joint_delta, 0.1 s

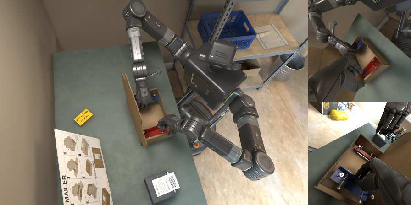R joints -25 130 41 129 119 -39 -12, 387 -147 876, -5 -11 -99, 36 92 -12, 3, tips 16 39 124, 22 57 125, 4 57 125, -13 56 121, -27 54 110. L joints 121 45 -85 114 116 -66 -47, 438 69 965, 36 -1 -93, 34 93 12, 18, tips 15 -30 124, 21 -63 125, 4 -63 126, -12 -64 122, -27 -66 109. Torso joints 153. Base. Camera 795 246 1960, -36 -30 -88, -75 65 9

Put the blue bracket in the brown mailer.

R469514466511443555523497t501519492i499489495m500495498r500499500l500500500 Lt500499500i500500501r500500500l500500500 B500500500
